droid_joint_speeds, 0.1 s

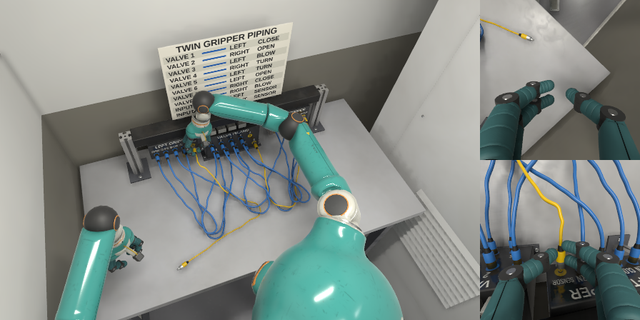R joints 95 64 -49 78 89 -95 -22, 616 -261 134, 12 16 -98, 54 82 20, 6, tips 0 -11 145, 12 10 146, -12 12 146. L joints 123 67 -77 99 108 -96 -30, 504 175 202, 1 0 -100, 0 100 0, 15, tips 0 17 146, 12 -16 146, -12 -15 147. Torso joints 406. Base. Camera 86 278 1128, 31 -49 -82, -83 -56 2

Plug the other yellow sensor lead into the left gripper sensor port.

[0.01, -0.02, -0.01, -0.06, -0.01, 0.00, -0.03, 1.00, 0.000, 0.000, 0.000, 0.000, 0.000, 0.000, 0.000, 0.000, 0.000, 0.00, -0.01, 0.00, -0.01, 0.00, 0.00, -0.01, 0.88, 0.000, 0.000, 0.000, 0.000, 0.000, 0.000, 0.000, 0.000, 0.000, 0.000, 0.000, 0.000, 0.00]
